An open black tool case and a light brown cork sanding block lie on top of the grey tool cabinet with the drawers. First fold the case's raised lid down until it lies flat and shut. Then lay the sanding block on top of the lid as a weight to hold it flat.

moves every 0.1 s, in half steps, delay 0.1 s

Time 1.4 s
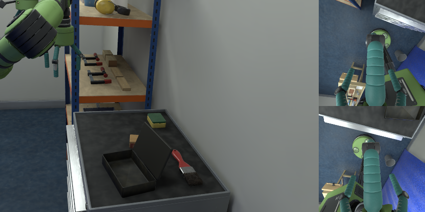C523 R427586502500600500588500453102e431544434 L376574578500600500588500452102e308530583

hold
R510510498502502498500
R527524492503506495500
R550544485506514491500
R573562476509520486500e487544458
R590576472513524483500e471538449
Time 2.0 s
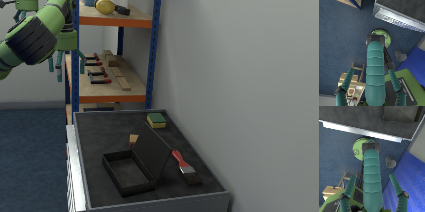C523 R432591501503600502586498449102e431547432 L376574578500600500588500452102e308530583

R600584468514524481500e458524448
R601586466514526479500
R601586466514526479500
R591580468512524479500
R578568473511520483500
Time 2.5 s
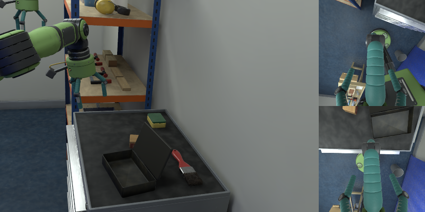C523 R452608495517598510575494434102e425553423 L376574578500600500588500452102e308530583

R555546482505514487500
R532524489
R513508495501504496500
hold
hold
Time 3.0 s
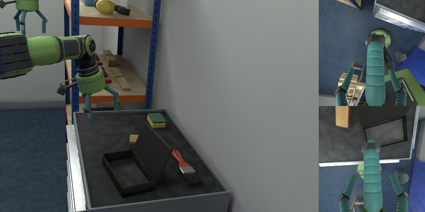C523 R461615492524596512569491428102e422554420 L376574578500600500588500452102e308530583

hold
R529510504502500498500
R561522507503500493500
R597536512504500491500
R620546515506500489495
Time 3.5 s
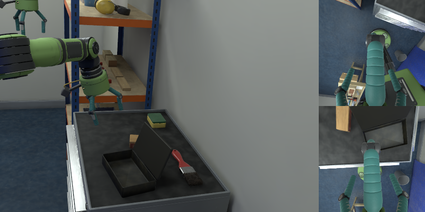C523 R466617493526596513569491428102e423554421 L376574578500600500588500452102e308530583

R632550517505500487500
R635554518507500486495
R625562518505500487500
R610572519506500489500
R586584518
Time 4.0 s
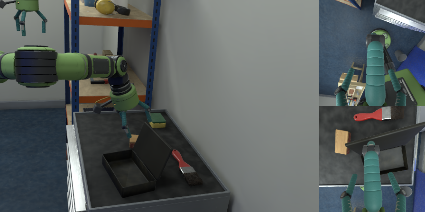C523 R492628496534593517568489428095e434561428 L376574578500600500588500452102e308530583

R559584516
R517554503
R481516488500500498496
R456480477501500496500e469474468
R445468473501500496487
